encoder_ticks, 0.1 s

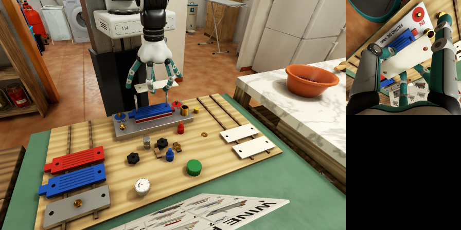R joints 13 20 129 1 29 1, 455 -87 180, 3 0 -100, 97 -25 3, 56, tips 0 -36 146, 100 -33 140, 21 29 146, -20 29 146, -90 -29 145. Torso joints 755. Base. Camera 914 -367 481, -61 48 -63, 60 80 3
2193,2277,3520,2057,2376,2058,56,0,-36,146,100,-33,140,21,29,146,-20,29,146,-90,-29,145,755,0,0,2048

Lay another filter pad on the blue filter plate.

2217,2288,3531,2049,2356,2040,41,0,-27,143,100,-32,140,19,23,144,-17,23,144,-90,-29,145,755,0,0,2048
